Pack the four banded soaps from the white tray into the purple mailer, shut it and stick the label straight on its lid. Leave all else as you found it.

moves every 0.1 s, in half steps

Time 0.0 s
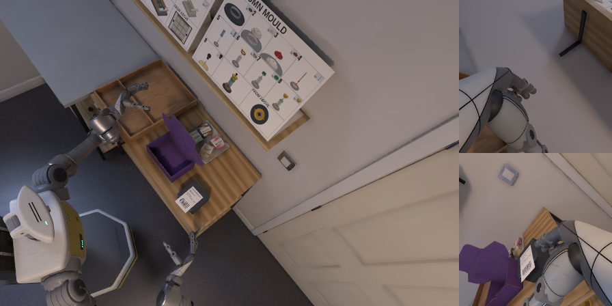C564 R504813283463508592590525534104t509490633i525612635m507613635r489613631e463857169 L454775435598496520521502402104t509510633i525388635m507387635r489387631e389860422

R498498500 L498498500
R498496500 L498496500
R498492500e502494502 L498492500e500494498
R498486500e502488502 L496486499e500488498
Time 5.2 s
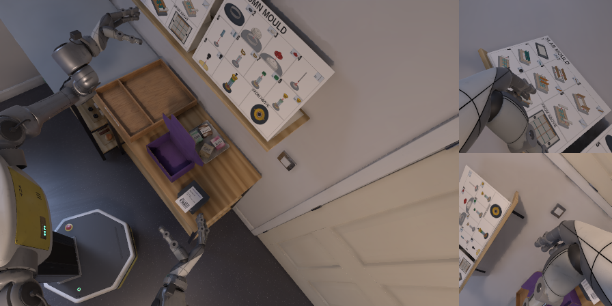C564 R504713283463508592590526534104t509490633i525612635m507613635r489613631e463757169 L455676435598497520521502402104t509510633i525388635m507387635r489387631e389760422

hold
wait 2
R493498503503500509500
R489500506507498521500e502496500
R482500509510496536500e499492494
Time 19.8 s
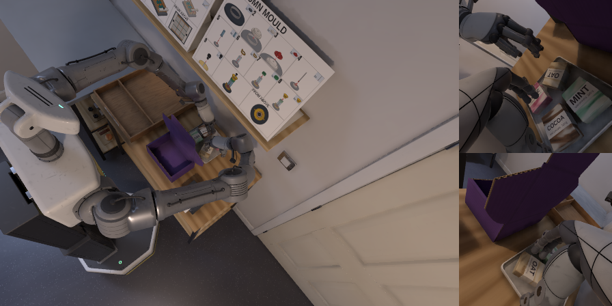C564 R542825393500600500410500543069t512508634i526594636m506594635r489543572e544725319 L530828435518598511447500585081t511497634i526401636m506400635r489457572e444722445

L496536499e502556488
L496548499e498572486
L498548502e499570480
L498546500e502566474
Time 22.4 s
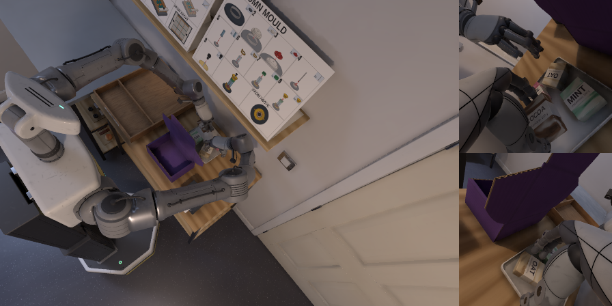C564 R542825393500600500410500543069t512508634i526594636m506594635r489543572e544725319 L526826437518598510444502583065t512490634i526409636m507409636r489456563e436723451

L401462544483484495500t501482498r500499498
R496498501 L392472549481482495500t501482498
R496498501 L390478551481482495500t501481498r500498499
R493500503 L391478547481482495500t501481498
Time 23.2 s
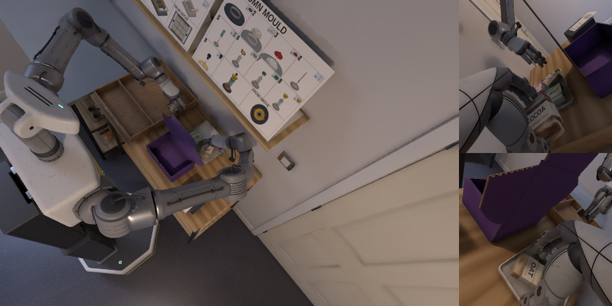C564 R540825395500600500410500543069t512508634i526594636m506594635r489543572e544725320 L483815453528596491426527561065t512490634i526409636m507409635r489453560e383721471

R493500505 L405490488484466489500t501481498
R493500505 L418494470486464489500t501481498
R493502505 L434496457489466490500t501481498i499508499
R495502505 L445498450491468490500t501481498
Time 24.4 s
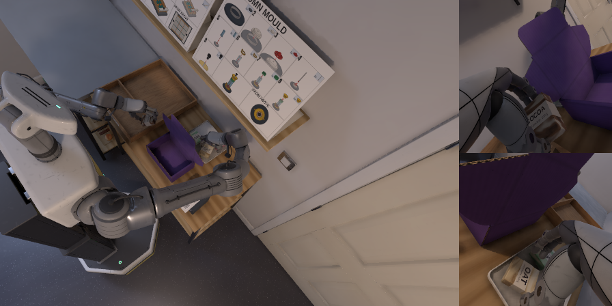C564 R536827400500600500410500543069t512508634i526594636m506594635r489543572e541729325 L454814427541591504410542490065t512490634i526409635m507409635r489453560e323777424

R493502505 L541506436501466520500t501481498
R493500505 L549504435502468523500t501481498
R493500505 L551504436502468525500t501481498
R493500505 L553504436502470525500t501481498
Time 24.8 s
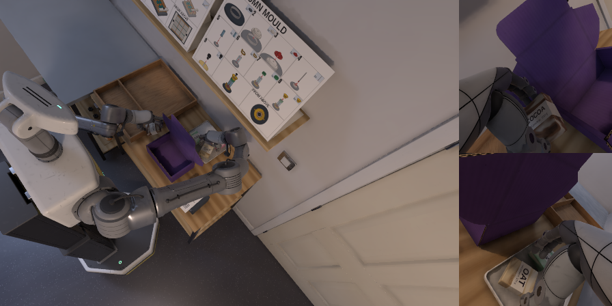C564 R535828402500600500410500543069t512508634i526594636m506594635r489543572e540729327 L462816416525596512409527469065t512490634i526409635m507409636r489453560e341796410

R493500505 L553504436502470527500t501481498
R495500505 L553504436502470527500t501481498i500509500
R495500503 L555504436502470527500t501482498
R493500503 L555504436502470525500t501482498
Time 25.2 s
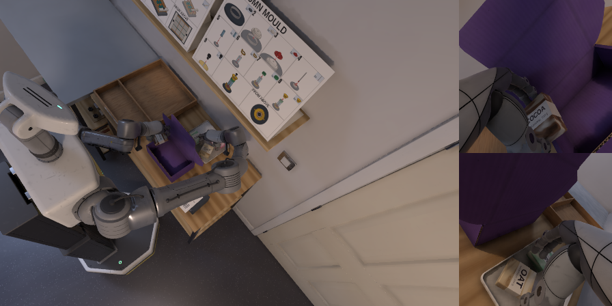C564 R534828403500600500410500543069t512508634i526594636m506594635r489543572e539730328 L471818405504599516414511450065t512490634i526409635m507409636r489453560e368807397

R493498503 L550502441502472523500t501482498
R493498503 L543500450503476521500t501481498e608502451
R493498503 L528500464502484514500t501481498e576498470
L513498482t501481498
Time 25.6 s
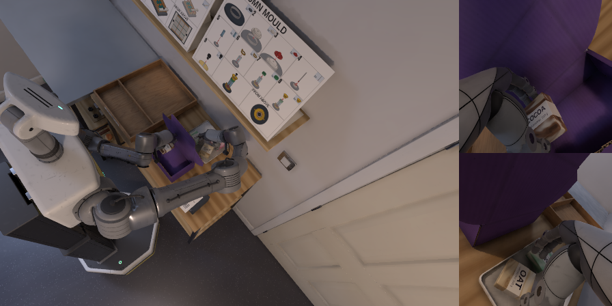C564 R534828404500600500410500543069t512508634i526594636m506594635r489543572e539730328 L478819396488598516423501436065t512490634i526409635m507409636r489453560e389808386

Lt501481498
Lt501481498
R496498499 Lt501482498
R498506498 L498510498t501481498
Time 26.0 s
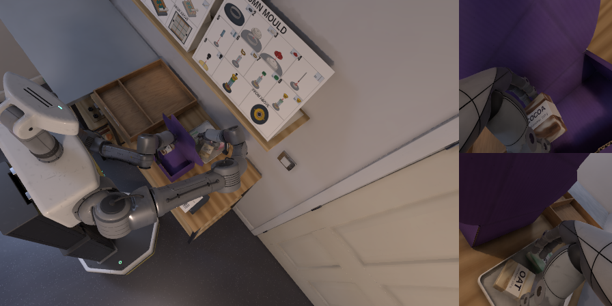C564 R533828404500600500410500543069t512508634i526594636m506594635r489543572e539730328 L479819395486598516424500435065t512490634i526409635m507409636r489453560e390808386

R498516498 L498532498t501481499
R496524497 L496552497t501481499
R496526499 L496558499t501482498
R496528499 L498560500t501481498
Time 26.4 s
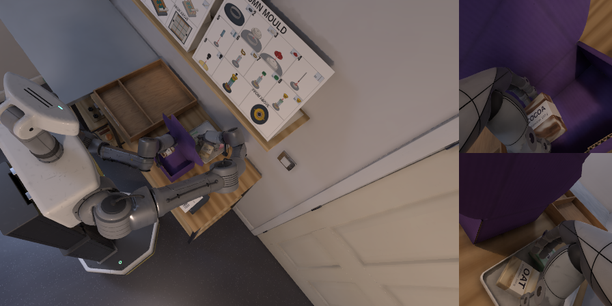C564 R533833404500600500410500543069t512508634i526594636m506594635r489543572e538734329 L479828394486598516424500435065t512490634i526409635m507409636r489453560e386809385

R498528500 L498560500t501481498e481500507
R496528497 L498554500t501481498m499510498e485500508
R496526497 L498546500t502481498e489500504
R496526499 L496536499t502481498e493500503
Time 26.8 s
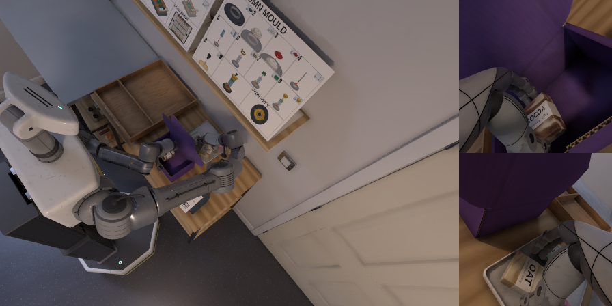C564 R533838404500600500410500543069t512508634i526594636m506594635r489543572e535740330 L479839394486598516424500435065t512490634i526409635m507409635r489453560e383809385

R496526497 L496524499t502481499i499509500
R498520498 L498512500t502481499
L498504498t502481499
Lt502481498
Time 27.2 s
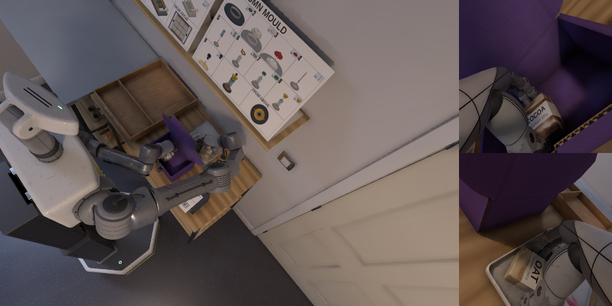C564 R533843404500600500410500543069t512508634i526594636m506594635r489543572e533744331 L479844395486598516424500435065t512490634i526409636m506409635r489453560e381809386

Lt502481498
Lt502481498
Lt502481498
Lt502481498
L500500500t502481498
Lt502481498
Lt502481498
Lt502481499m500509499
Lt502481499
Rt500502500i500499500m500498500 Lt501486499i499506500m500507499
Rt501505500i500496500m500495500 Lt500495500i500502500m500502500
Rt501508500i500492500m500492500 Lt500501500i500499500m500499500
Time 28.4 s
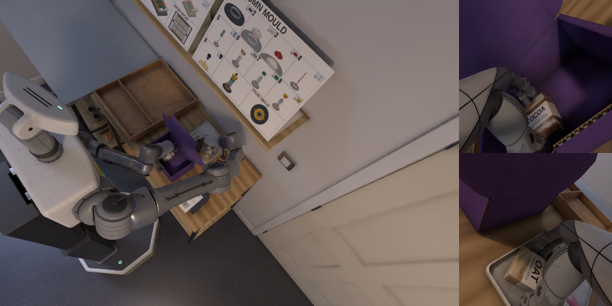C564 R533843404500600500410500543066t512510634i526593636m506592635r489543572e533744331 L479844394487598516424500435066t512491634i526409636m507409635r489453560e382809386

Rt502510500i500490500m500490500
Rt501504500i500496500m500495500 Li500499500m500499500
Rt500499500m501500500 Lt500501500i500499500m500499500
Rt500506499i500498499m500498499r500500499 Lt500502500i500497500m500497500
Rt501514498i499494499m500494498r500500497 Lt499504500i500496500m500496500
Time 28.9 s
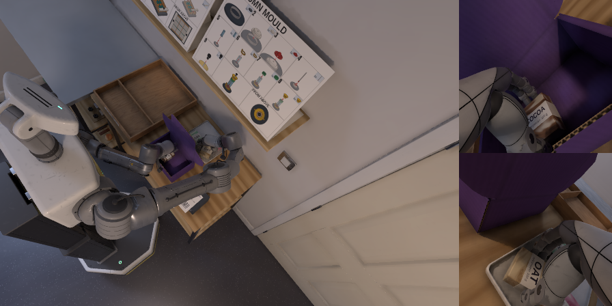C564 R533843404500600500410500543056t513514634i526586636m507586635r489543572e533744331 L480844394486598516424500435070t511493634i526407636m507407635r489453560e382809386

Rt501518498i499492499m500492498 Li500497500
Rt501516498r500500497 Lt500501500r500502504
R496492499t501518497i499490499m500490498r500500497 L498494500r500503507
R498468500t501517497r500500497 L498468500r500503507
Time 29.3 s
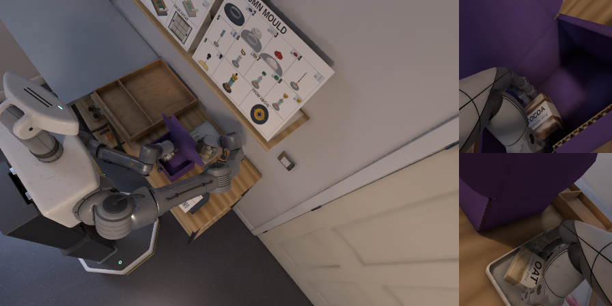C564 R533843404500600500410500543053t513516634i526586635m507586635r489543568e533743331 L480844394486598516424500435076t511495634i526404636m507403635r489455564e382809386

R498438498t501517497r500500497e523444496 L498438500r500501506
R502418490500502500500t501518497r500500497 L498418500r500500504
R508414479502506502500t501518497r500501497 L496414499r500500503
R524424453503514507500t501518497r500501497 L493412505500502500500e531496509
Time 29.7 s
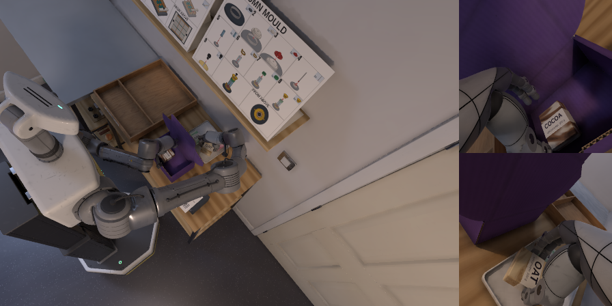C564 R534829403500600501410500544053t513516634i525585635m507585635r489544564e540729327 L479829395487598516424500435075t511495634i526404636m507403635r489456570e385809385

R538438427503524509500t501518497 L486414512498506498500e519496521
R550456407504530511500t501518497r500501498 L464436535493516491500e470498544
R551464401506532513500t501518497 L442462557490526484500e415496561
R546470396506534513500t501518497r500501499 L425482571491532482500e376486575
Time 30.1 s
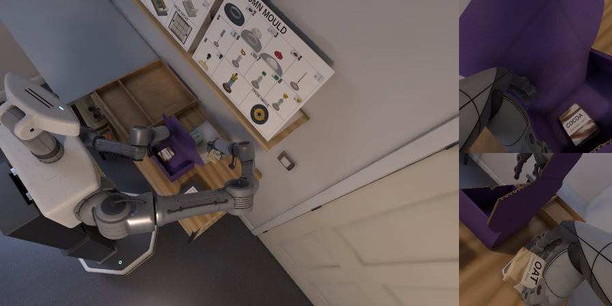C564 R544819386494600505421492560053t513516634i525585635m507585635r489545561e549721305 L474817401494599513417503444075t511495634i526404636m507403635r489457571e379808393

R537470401504536513500t501518497r500502499 L423488574489534480500
R522478406504538511500t501518497i500491499 L423494574489534480500
R506482416504538511500t501518497 L425496575489534480500
R484488424505538509500t501518497 L427496573489534480500
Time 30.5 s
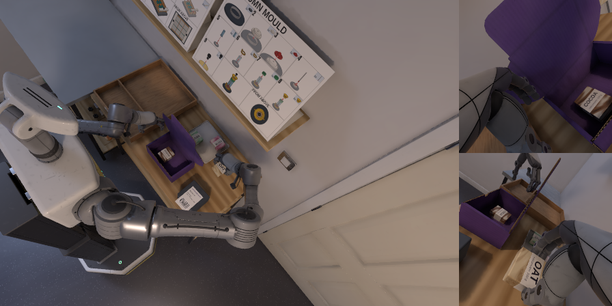C564 R549815369489599510438486577053t513516634i526585635m507585635r489547560e551717279 L461815413508599506408510462075t511495634i526404636m507403635r489457571e349800407

R468492434505538509500t501518497 L433496574487534480500
R453496441505540507500t501518497 L447496574488536484500
R444498446505540507500t501518497 L463496575492538487500
R439500449505538507500t501518497 L490496575496538489500
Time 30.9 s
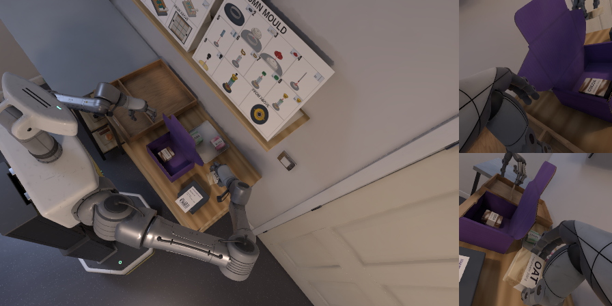C564 R541813355487598517466480592053t513516634i526585635m507585635r489547560e546718257 L449814429521598494403520489075t511495634i526404636m507403635r489457571e326779426

R439500449505538507500t501518497 L514498575497540493500
R439500453505540507500t501518497 L539500571500540500500
R440500458503540505500t501518497 L557498570504538503500
R440502472501538504500t501518497 L568498566506538503500
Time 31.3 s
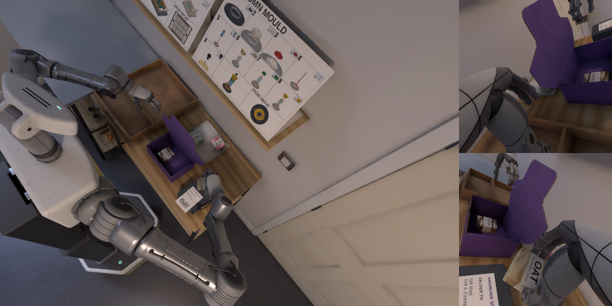C564 R529814346488597522493477597053t513516634i526585635m507585635r489547560e537726237 L455814443520597489404522517075t511495634i526404636m507403635r489457571e334757449

R439502488499538504500t501518497 L573498563507538505500e614460568
R440504510498540502500t501518497 L579500552507540505500e622488547
R440506529494540501500t501518497m499491498 L588504533507540505500
R443506549490538500500t502518497 L595510504509538508500
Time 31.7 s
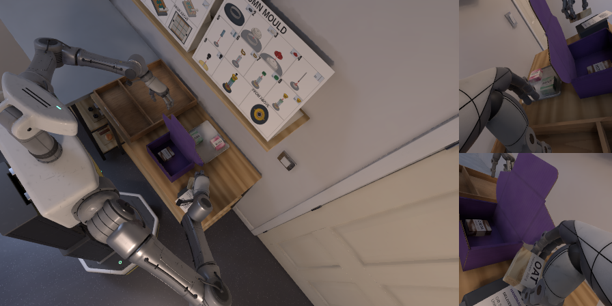C564 R517815347493597522521480596053t513516634i526585635m507585635r489547560e529740230 L471815453514598488412518544075t511495634i526404636m507403635r489457571e358753460

R445508564488538500500t502518497 L601518476511536508500
R445508572488538500500t502518497 L600524450511530508500
R445506574488538500500t502518497 L592526432509526506500
R443506576486536500500t502518497e494606635 L586526421509522506500
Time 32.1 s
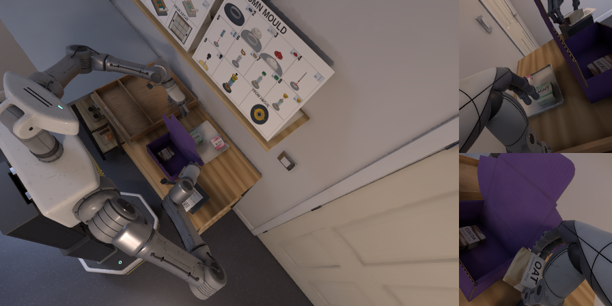C564 R507817359497599515547488588053t513516634i526585635m507585635r489547560e528762247 L491820446506599492424510564075t511495634i526404636m507403635r489457571e385758459

R441506575484536499500t502518497e486598648 L584526421510520504500
R442506578484536499500t502518497e472590654 L584526421510520504500
R445506576486536498500t502518497e461580652 L582526422510520504500
R452506567488532498500t502518497e459560635 L572522431508518503500
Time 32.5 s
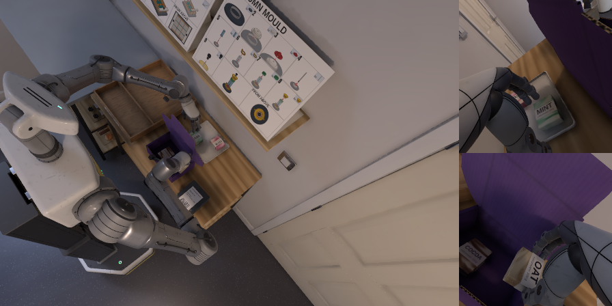C564 R497819374499600505568497573053t513516634i526585635m507585635r489547560e522780275 L509826430501600497434503575075t511495634i526404636m507403635r489457571e407761452

R459504554490524498500t502518497 L558518443506514503500
R474500534494514499500t502518497 L532508465504508501500
Rt502518497
R496496501t502518497
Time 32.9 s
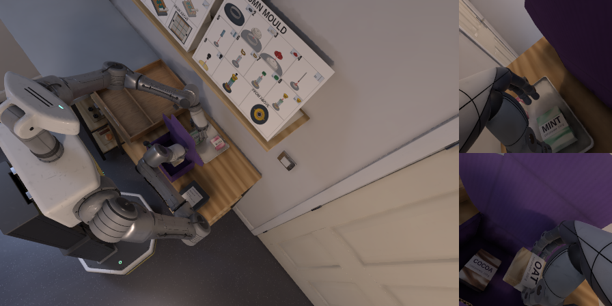C564 R492819381500600500576500565053t513516634i526585635m507585635r489547560e517786289 L517829423500600500439500579075t511495634i526404636m507403635r489457571e418762447

Rt502518497
R498502500t502518497 L498500500t500502500i500497500m500498500
R500520498t502518497 L500510500m500497500
R501542496t502518497 L500522498
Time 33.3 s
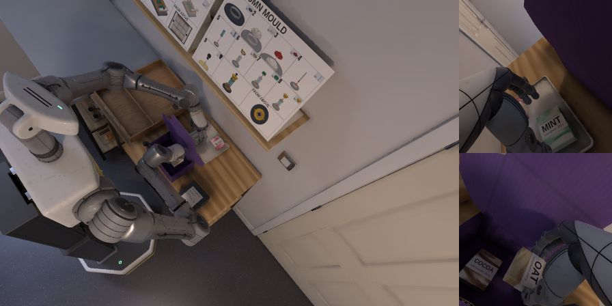C564 R492821381500600500576500565053t513516634i526585635m507585635r489547560e516786289 L517829423500600500439500579079t511496634i526402636m507402635r489457571e418762447

R499556496t502518497 L498528498t500501500
R496560497t502518498e490508488 L496528499
R496560497e491506490 L496526499
R498558498e491506490 L496526499
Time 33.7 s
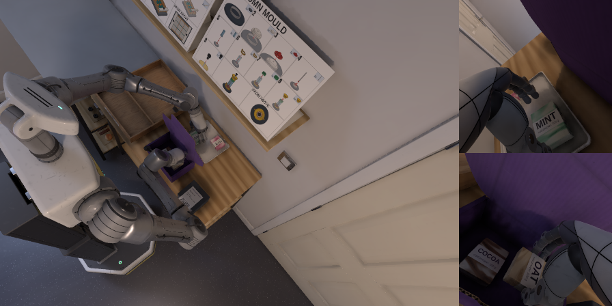C564 R492831380500600500576500565053t513516634i526585635m507585635r489547560e514788286 L517835423500600500439500579080t511497634i526401636m507401635r489457571e419765444

R498552498 L498528498
R500542500 L498528500
R498528498 L498526498
R498518498 L498524498
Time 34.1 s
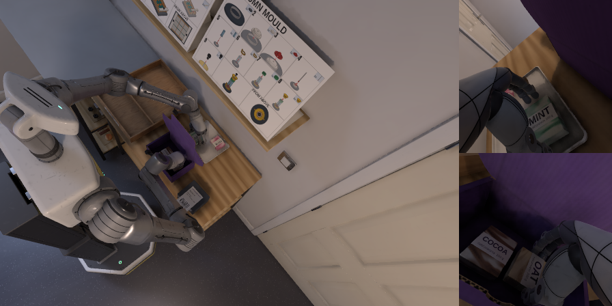C564 R492842380500600500576500565053t513516634i526585635m507585635r489547560e512790284 L517842423500600500439500579080t511497634i526401636m507401635r489457571e420767442

L498514498
R498502500
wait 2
Rt502514498i499494499m500493499 Lt500499500i500501500m500502500
Rt500505500i500498500m500498500 Lt501495500i500504500m500505500
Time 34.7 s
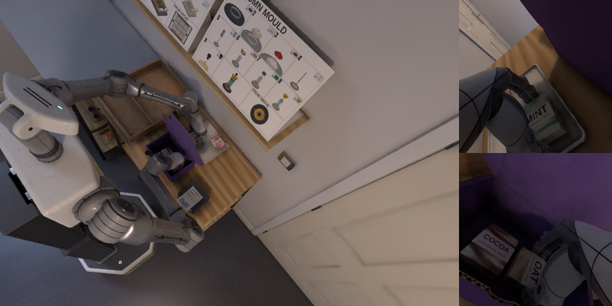C564 R492844380500600500576500565053t513516634i526585635m507585635r489547560e511790284 L517844423500600500439500579080t511497634i526401636m507401635r489457571e420768441

Rt500499500i500501500m500501500 Lt501492500i500508500m500508500
Lt502490500i500510500m500506500
Rt500499500i500501500m500501500 Lt501496500i500504500m500505500
Ri500501500m500501500 Lt500499500i499500500m500501500
Rt500497500i500503500m500503500 Lt500493500i499502500m500504499r500500499
